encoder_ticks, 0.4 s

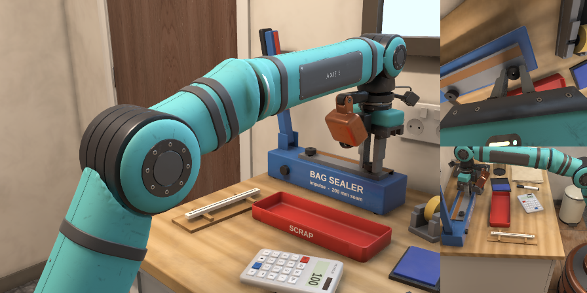R joints -18 27 60 0 93 -168, 874 265 98, 0 0 -100, 11 -99 0, 24. Base. Camera 246 -423 417, 37 88 -29, 92 -39 -4
1843,2350,2734,2050,3106,136,24,0,0,2048

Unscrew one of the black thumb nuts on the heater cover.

1842,2351,2733,2047,3108,196,0,0,0,2048
